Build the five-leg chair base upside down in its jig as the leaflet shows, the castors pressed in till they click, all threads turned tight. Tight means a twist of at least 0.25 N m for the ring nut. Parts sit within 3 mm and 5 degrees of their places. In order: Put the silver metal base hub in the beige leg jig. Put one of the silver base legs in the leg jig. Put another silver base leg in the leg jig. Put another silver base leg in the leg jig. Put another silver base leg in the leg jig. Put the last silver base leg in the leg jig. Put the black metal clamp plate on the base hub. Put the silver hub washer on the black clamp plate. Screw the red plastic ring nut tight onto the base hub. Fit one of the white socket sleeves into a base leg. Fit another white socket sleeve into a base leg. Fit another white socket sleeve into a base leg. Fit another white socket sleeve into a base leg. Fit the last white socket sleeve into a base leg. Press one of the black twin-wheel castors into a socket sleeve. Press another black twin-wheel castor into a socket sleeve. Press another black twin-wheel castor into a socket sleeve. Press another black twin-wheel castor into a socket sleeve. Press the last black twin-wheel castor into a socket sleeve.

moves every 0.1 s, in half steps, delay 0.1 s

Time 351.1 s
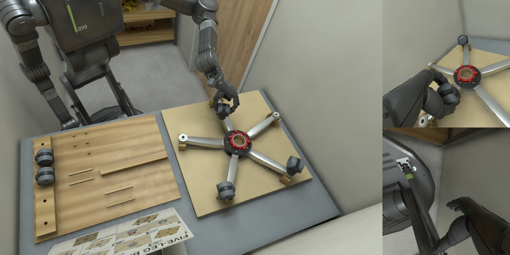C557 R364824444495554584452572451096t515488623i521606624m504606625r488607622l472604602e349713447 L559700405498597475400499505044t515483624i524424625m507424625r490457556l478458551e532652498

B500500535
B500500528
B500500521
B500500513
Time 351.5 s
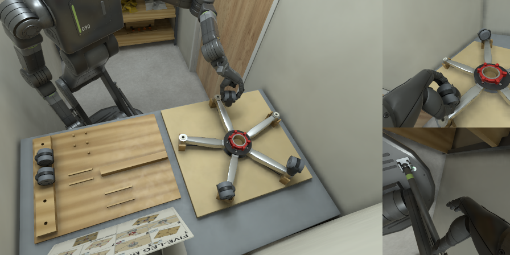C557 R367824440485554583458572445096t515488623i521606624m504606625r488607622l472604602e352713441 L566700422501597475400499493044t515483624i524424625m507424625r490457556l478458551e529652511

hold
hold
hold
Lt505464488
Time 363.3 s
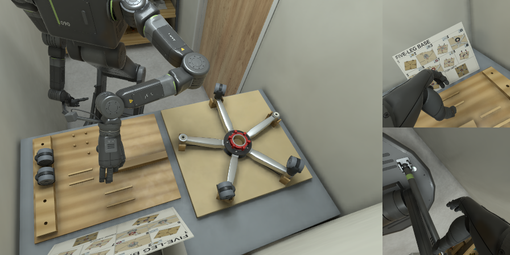C557 R360824492564554555431572509096t515488623i521606624m504606625r488607622l472604602e353713506 L451691326475596491469501595056t515489624i524417626m506418625r490460566l479461560e519649401

L478498501
L452498501
L420500502501500498500
L398504504
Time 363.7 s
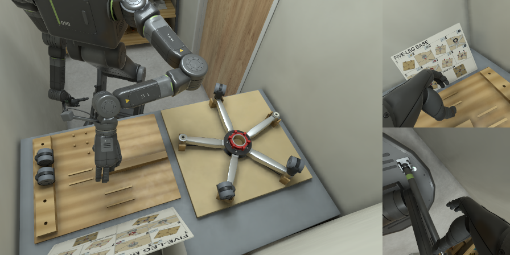C557 R360824492564554555431572509096t515488623i521606624m504606625r488607622l472604602e353713506 L445691326475596491469501595056t515489624i524417626m506418625r490460566l479461560e513650396

L382512505501500498500e414510447
L372518508501500498500
L372522508
L375528507501500498500
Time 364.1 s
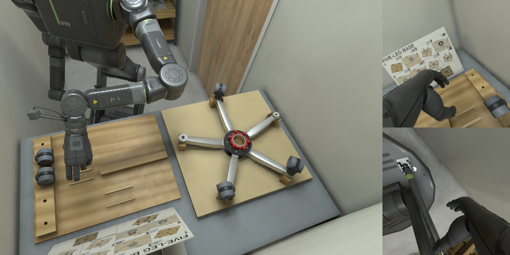C557 R360824492564554555431572509096t515488623i521606624m504606625r488607622l472604602e353713506 L419694328476597492469500595056t515489624i524417626m506418625r490460566l479461560e493654386

L381532507e391518474
L390532507e399512482
L417528505
L442522503500500500500
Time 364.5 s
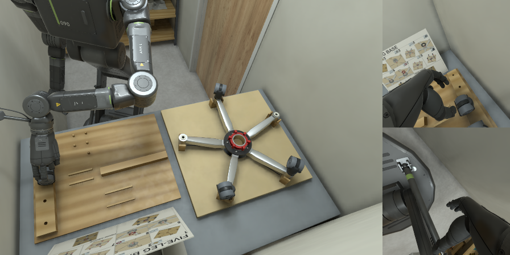C557 R359824492564554555432572509096t515488623i521606624m504606625r488607622l472604602e353713506 L395701329477597492469500595056t515489624i524417626m506418625r490460566l479461560e472657381

L471518502
L493514501
L503510499
L503506499
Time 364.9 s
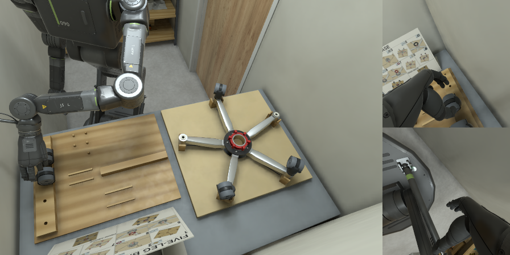C557 R359824492564554555432572509096t515488623i521606624m504606625r488607622l472604602e353713506 L389704329477597492468500595056t515489624i524417626m506418625r490460566l479461560e468659382

hold
hold
hold
L507512499
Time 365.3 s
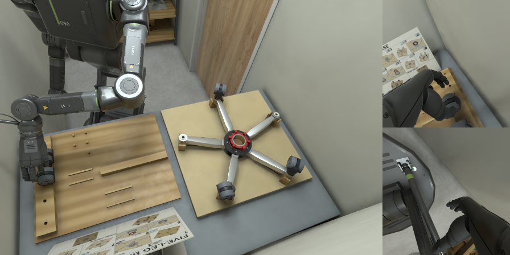C557 R359824492564554555432572509096t515488623i521606624m504606625r488607622l472604602e353713506 L389705329477597492469500595056t515489624i524417626m506418625r490460566l479461560e468659382

L513526499
L515542500500498500500
L511550500500498500500
L506554501e501520507
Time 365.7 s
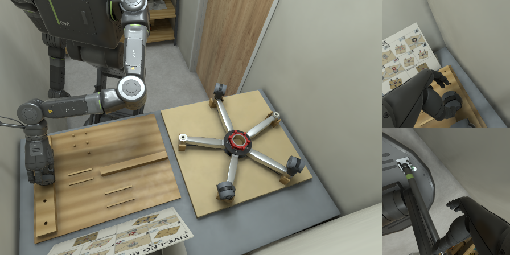C557 R360824492564554555432572509096t515488623i521606624m504606625r488607622l472604602e353713506 L391712329477597492468500595056t515489624i524417626m506418625r490460566l479461560e470662383

L504550500e498516506
L502538501
L500526500
L501514498
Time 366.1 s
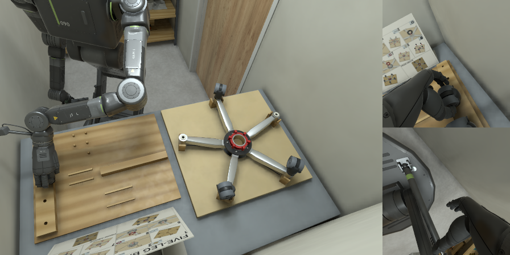C557 R359824492564554555432572509096t515488623i521606624m504606625r488607622l472604602e353713506 L392722330477597492468500595056t515489624i524417626m506418625r490460566l479461560e469666384

L500504500
hold
hold
Lt500497500i500503500m500503500
Lt500495500i500505500m500505500
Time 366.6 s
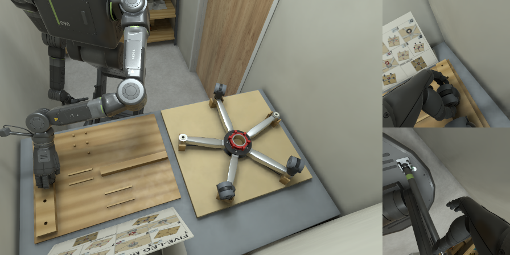C557 R359824492564554555432572509096t515488623i521606624m504606625r488607622l472604602e353713506 L392723330477597492468500595056t515489624i524417626m506418625r490460566l479461560e469667385

Lt500495500i500505500m500505500
Lt500495500i500505500m500505500
Lt500501500i500502500m500501500
Lt501488498i499506499m500506498r500500499l500499499
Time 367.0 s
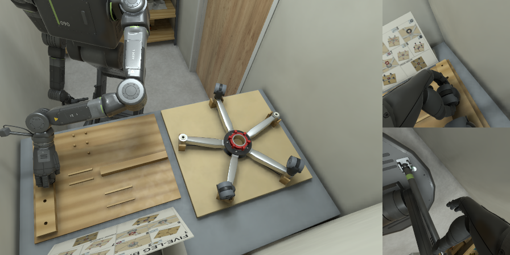C557 R359824492564554555432572509096t515488623i521606624m504606625r488607622l472604602e353713506 L392723330477597492468500595048t515486624i524423626m506423626r490460566l479461560e469667385

Lt502474495i499512498m500512497r500500497l501500497
Lt503464490i498517497m500516495l501500497
L501496498i498517496m500516495r500500497l501499497
L501478498t503464489i498519495m499519494r500500497l501499497
L501456498r500500497
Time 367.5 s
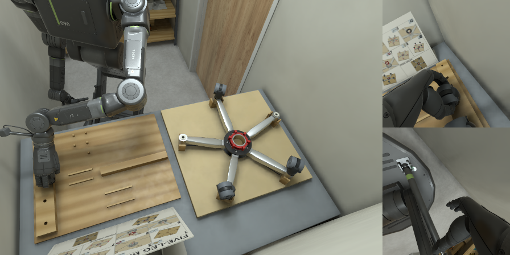C557 R359824492564554555432572509096t515488623i521606624m504606625r488607622l472604602e353713506 L392723330477597492468500595044t515483624i524424625m506424625r490460563l479461557e469667385

L504428500i499519496r500500497l500500498
L514410504e519456486
L546416514504500500500m500518494r500499497l500500498e553458493
L585438526506502501500e587472505
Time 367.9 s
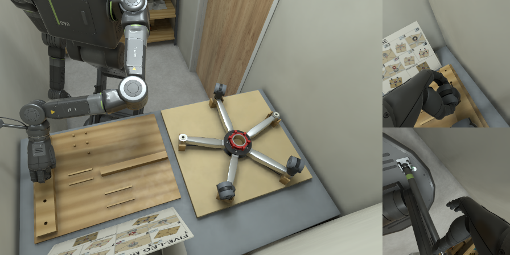C557 R359824492564554555432572509096t515488623i521606624m504606625r488607622l472604602e353713506 L393709330477597492468500595044t515483624i524424625m506424625r490460559l479460554e472661383

L612460533506502502500e614480519
L621474537506502502500r499499499l500499499e621484533
L623482538508500501500e621484544
L621486537508502501500e614484554
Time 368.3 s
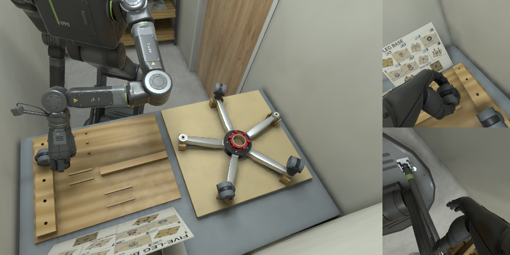C557 R360824492564554555432572509096t515488623i521606624m504606625r488607622l472604602e353713506 L414699337476597496469497595044t515483624i524424625m506424625r490459557l479460552e493656386

L619488537508502501500t504464489r500499499l500499499e612480564
L621488537508502501500e608474573
L619488537e600470581
L621490537506500501500
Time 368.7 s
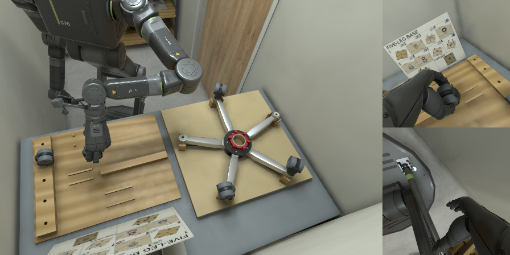C557 R360824492564554555432572509096t515488623i521606624m504606625r488607622l472604602e353713506 L440696345474597501470491595044t515483624i524424625m506424625r490458556l478458551e517651400

L617492538508502501500
L617492538508502501500
L617492536507502503500
L616494535507500503500
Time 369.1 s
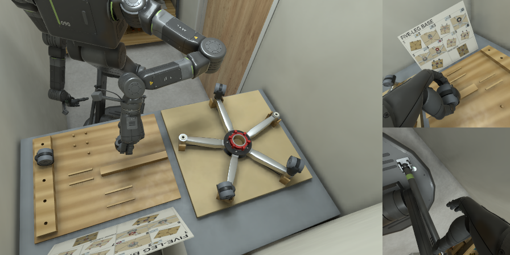C557 R360824493564554555431572509096t515488623i521606624m504606625r488607622l472604602e353713506 L469694355473596506471486595044t515483624i524424625m506424625r490458556l478458551e539642427

L616496535506500501500
L617498536506502501500
L617498536506502501500
L617498536506500501500
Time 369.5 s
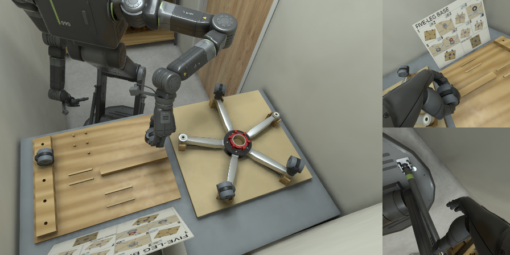C557 R360824493564554555431572509096t515488623i521606624m504606625r488607622l472604602e353713506 L491694363472595510472482594044t515483624i524424625m506424625r490458556l478458551e545635444

L617500536508500501500e506470581
L616502535508502501500
L606504531506502501500
L593504527504502500500
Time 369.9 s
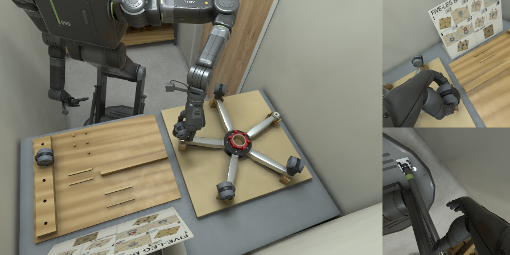C557 R360824493564554555431572509096t515488623i521606624m504606625r488607622l472604602e353713506 L517694371470594515473477593044t515483624i524424625m506424625r490458556l478458551e546628461

L569504521
L546504514503502499500
L522502505
L504498500
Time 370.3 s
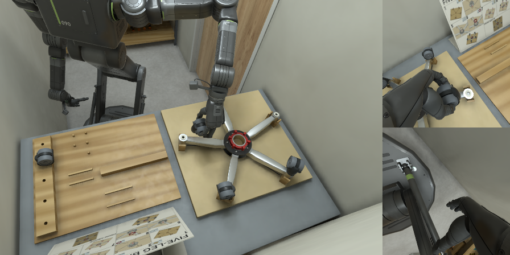C557 R360824493564554555431572509096t515488623i521606624m504606625r488607622l472604602e353713506 L534696377470594518474474593044t515483624i524424625m506424625r490458556l478458551e545625467

hold
Lt505463489i497518496r500499500
hold
hold
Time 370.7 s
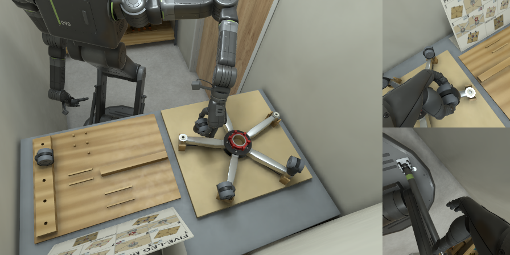C557 R360824492564554555431572509096t515488623i521606624m504606625r488607622l472604602e353713506 L534696377470594518474474593044t516483624i524424625m506424625r490457556l478458551e545625467

L497498497
L495498496
hold
hold
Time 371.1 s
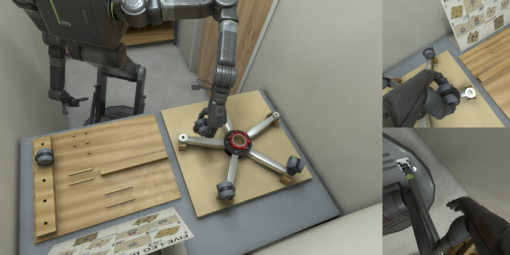C557 R360824493564554555431572509096t515488623i521606624m504606625r488607622l472604602e353713506 L534696377470594518474474593044t516483624i523424625m505425625r490457556l478458551e545625466

hold
hold
Lt502464489m499517495
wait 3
L486500496499500502500
L476502494
L465504491501500503500
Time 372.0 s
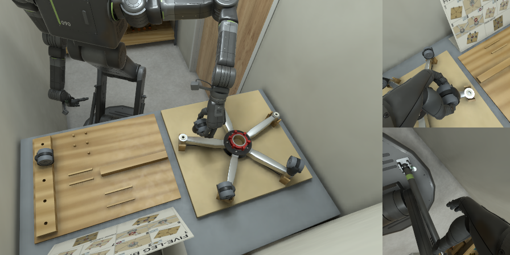C557 R360824493564554555431572509096t515488623i521606624m504606625r488607622l472604602e353713506 L532696376470594517474474593044t515483624i523424625m505424625r490457556l478458551e545625466

L456506490501500503500
L452510490498500504500
L456516490
L473520492
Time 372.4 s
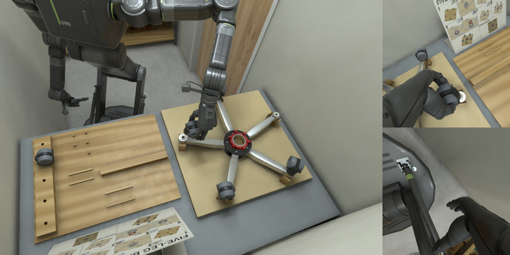C557 R360824492564554555431572509096t515488623i521606624m504606625r488607622l472604602e353713506 L523699374467593517475474593044t515483624i523424625m505424625r490457556l478458551e546626463

L488522497
L496520498
L498514499t502464489i499518496
L500506496
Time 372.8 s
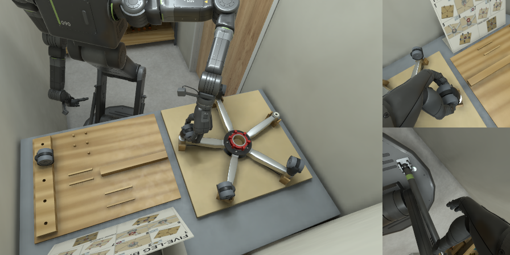C557 R360824492564554555431572509096t515488623i521606624m504606625r488607622l472604602e353713506 L521703374467593517475474593044t515483624i523424625m505424625r490457556l478458551e546627461

L500500491
L500498489
L500498491498500499500
L497498501486498496500
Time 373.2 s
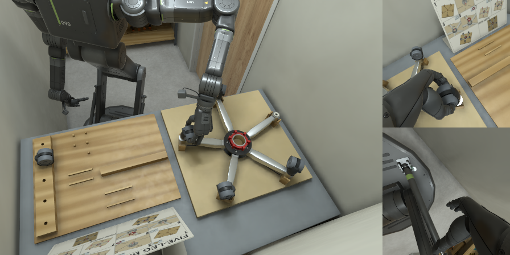C557 R360824493564554555431572509096t515488623i521606624m504606625r488607622l472604602e353713506 L522704373467593517475474593044t514483624i523424625m505424625r490457556l478458551e546627460

L494498513474498491500e497486542
L492498523467500490500
L490500522467500490500
L491508516481500494500
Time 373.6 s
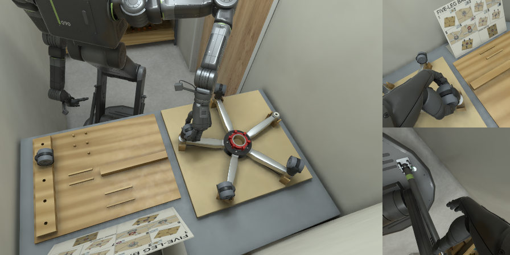C557 R360824493564554555431572509096t515488623i521606624m504606625r488607622l472604602e353713506 L521704376474596496473497596044t514483624i523424625m505424625r490457556l478458551e545624470

L491512505
L496508500
L498502499500500500500
hold
